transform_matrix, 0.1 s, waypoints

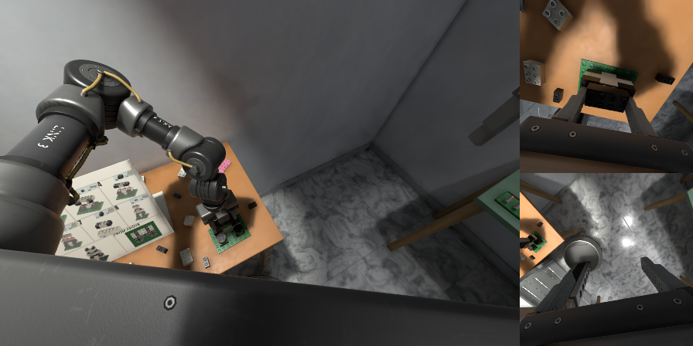R 370 -351 521, 0 0 -100, 18 -98 0, 110. L 347 149 89, -7 -5 -100, 59 -81 0, 62. Camera 120 7 738, 55 6 -83, 10 -99 0
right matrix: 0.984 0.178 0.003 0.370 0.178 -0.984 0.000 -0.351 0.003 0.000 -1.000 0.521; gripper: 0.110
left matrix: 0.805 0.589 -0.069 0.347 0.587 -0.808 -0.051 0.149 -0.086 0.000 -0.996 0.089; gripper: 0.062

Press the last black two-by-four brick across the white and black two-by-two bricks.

left matrix: 0.800 0.595 -0.075 0.348 0.593 -0.803 -0.052 0.149 -0.091 -0.003 -0.996 0.086; gripper: 0.053
